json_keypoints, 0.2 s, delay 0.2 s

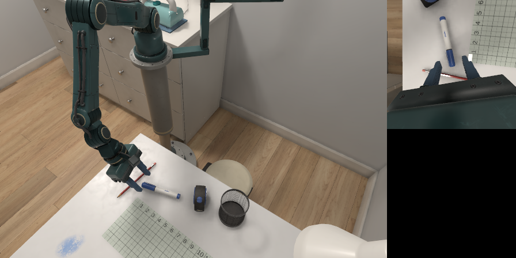R 510 -80 52, 22 39 -90, 88 -48 0, 50. Camera 914 23 789, -62 10 -78, 17 99 -1
{"arm": {"points": [484.4, -127.1, 159.0, 479.6, -63.4, 51.6, 540.9, -97.1, 51.6]}}

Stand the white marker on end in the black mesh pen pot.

{"arm": {"points": [484.2, -120.8, 135.8, 479.4, -57.3, 28.2, 540.8, -90.9, 28.4]}}
